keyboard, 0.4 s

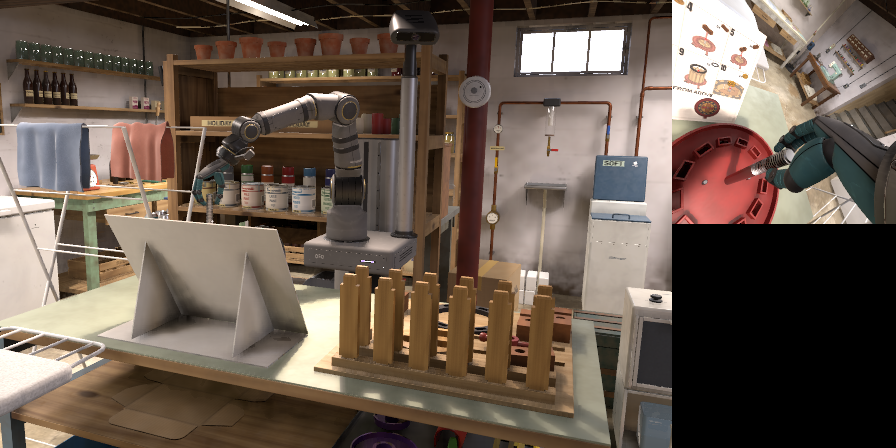R -333 201 1522, 2 100 1, -94 2 -35, 22, tips 12 22 104, 20 57 105, 5 57 105. Base. Camera 461, 0 17 99, 100 -1 0

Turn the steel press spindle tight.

> a1 r1 q43
